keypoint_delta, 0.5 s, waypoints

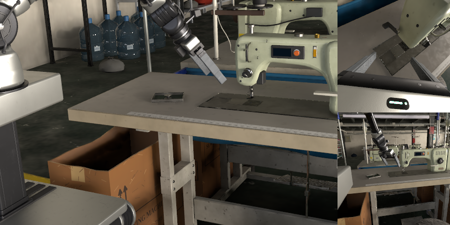R 123 439 1811, 56 81 17, 28 0 -96, 128. Camera 1299, -2 30 96, 100 6 0

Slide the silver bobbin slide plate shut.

R497498500501500500499501499
